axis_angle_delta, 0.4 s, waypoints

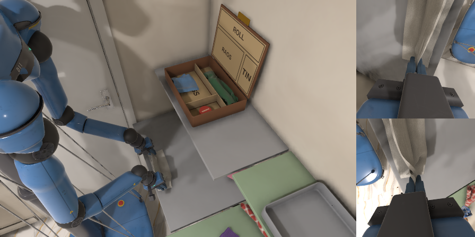R 372 -108 40, 41 0 -91, 91 -4 40, 6. L 383 108 39, 40 0 -92, -92 4 -40, 7. Base. Camera 303 -669 1196, 20 63 -75, 93 -36 -5

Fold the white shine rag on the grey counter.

right position: 0.0 0.0 0.0; gripper: 2.8
left position: 0.0 0.0 0.0; gripper: 2.8
base: 0.0 0.0 0.0
